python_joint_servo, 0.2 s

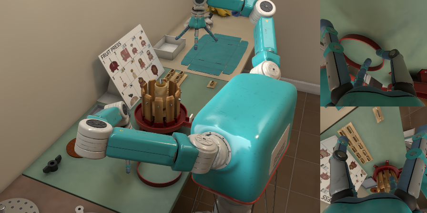R joints 132 84 -105 93 120 -99 -87, 440 -382 1069, 1 0 -100, -48 88 0, 126, tips 0 -73 123, 96 0 109, 0 73 123, -92 0 112. L joints 103 66 -101 117 -60 70 78, 351 210 832, -32 -11 -94, 89 30 -34, 20, tips 0 17 123, 94 0 110, 0 -17 123, -96 0 108. Torso joints 315. Base. Camera -257 950 1760, 45 -67 -59, -83 -56 0
right.servo_j([2.303, 1.473, -1.839, 1.631, 2.101, -1.730, -1.514])
right.gripper.move(0.126)
right.move_thumb(0.000, -0.073, 0.123)
right.move_index(0.096, 0.000, 0.109)
right.move_middle(0.000, 0.073, 0.123)
right.move_ring(-0.092, 0.000, 0.112)
left.servo_j([1.795, 1.158, -1.764, 2.048, -1.042, 1.221, 1.362])
left.gripper.move(0.020)
left.move_thumb(0.000, 0.017, 0.123)
left.move_index(0.094, 0.000, 0.110)
left.move_middle(0.000, -0.017, 0.123)
left.move_ring(-0.096, 0.000, 0.108)
torso.move(0.315)
base.move(0.000, 0.000, 0.000)

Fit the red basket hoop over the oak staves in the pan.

right.move_middle(0.000, 0.073, 0.124)
right.move_ring(-0.096, 0.000, 0.109)
left.servo_j([1.767, 1.141, -1.776, 2.046, -1.072, 1.193, 1.366])
left.gripper.move(0.010)
left.move_thumb(0.000, 0.012, 0.123)
left.move_index(0.097, 0.000, 0.109)
left.move_middle(0.000, -0.012, 0.123)
left.move_ring(-0.097, 0.000, 0.108)
